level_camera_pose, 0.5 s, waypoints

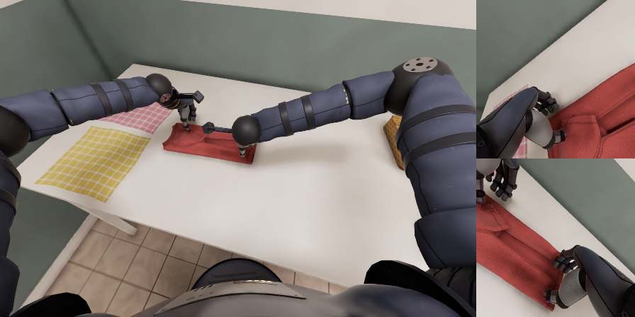R 21 522 416, 0 100 1, 15 -1 99, 47, tips 15 16 124, 21 78 125, 4 78 125, -12 78 122, -28 80 110. L -183 509 522, -1 100 -10, -16 -10 -98, 42, tips 15 -18 124, 21 -75 126, 4 -75 125, -12 -76 122, -28 -78 109. Base. Head -5 55. Camera 559, 0 82 57, 100 0 0
R505630354500600501515499599047t500500500i500500500m500500500r500500500l500500500 L454627381499600490484490402042t500500500i500500500m500500500r500500500l500500500 B500500500 E500500

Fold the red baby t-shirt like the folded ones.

R509619354500600504515496599051t500498500i500502500m500502500r500502499l500502499 L454619380498600494471494404044t500502500i500499500m500499500r500499500l500499500
